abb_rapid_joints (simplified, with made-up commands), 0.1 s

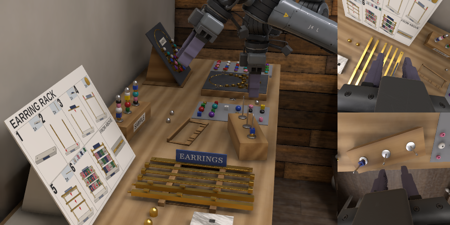R joints -4 4 -55 105 -6 -100 60, 236 56 164, 0 0 -100, 2 -100 0, 30. L joints -14 0 4 134 13 -85 -8, 431 302 327, 57 8 -82, 14 -99 1, 40. Torso joints 699. Base. Camera 364 1515 655, 8 -93 -36, -100 -9 1
T_ROB_R: MoveAbsJ [-4.0,4.0,-54.9,105.4,-5.8,-99.6,59.7], v10, fine, tool0;
T_ROB_R: g_MoveTo 30.4;
T_ROB_L: MoveAbsJ [-14.1,0.3,4.1,134.0,12.8,-85.1,-8.5], v10, fine, tool0;
T_ROB_L: g_MoveTo 40.0;
Set_torso [699.4];
Set_base [0.0,0.0,0.0];

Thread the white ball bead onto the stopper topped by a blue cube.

T_ROB_R: MoveAbsJ [-9.1,8.8,-49.2,111.7,-5.6,-99.3,56.3], v300, fine, tool0;
T_ROB_L: MoveAbsJ [-14.1,0.4,4.0,133.9,12.8,-85.1,-8.4], v10, fine, tool0;
Set_base [0.0,0.1,0.0];
